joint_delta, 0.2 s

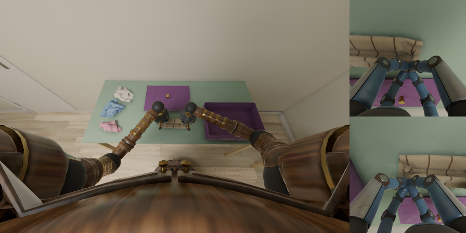R joints 56 41 -112 107 28 -84 17, 543 -105 873, 18 0 -98, 70 70 13, 4, tips 0 -13 175, 8 -2 172, 0 10 174, -11 1 174. L joints 69 19 -103 106 12 -93 -8, 553 105 873, 18 0 -98, -69 71 -13, 6, tips 0 14 174, 11 2 173, -2 -11 173, -12 -1 173. Torso joints 561. Base. Head 0 62. Camera 100 -1 1786, 47 0 -88, 0 -100 0

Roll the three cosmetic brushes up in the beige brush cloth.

R530498455528455512524496t500512492i485501490m499482488r518498488 L580512400528478528524494t500491495i486499491m501516490r515501490 B500500500 E501500
